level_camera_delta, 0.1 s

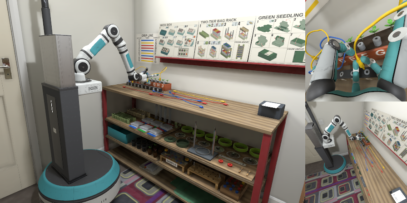R -38 298 1887, 50 20 84, 0 97 -23, 22, tips 0 -18 133, 112 -37 129, 12 15 133, -12 15 133, -113 -36 129. Base. Camera 1173, 1 27 96, 100 -2 0

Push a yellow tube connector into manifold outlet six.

R500500500500500500485t500500501i500500500m488499494r513499494l500500500 B500500500
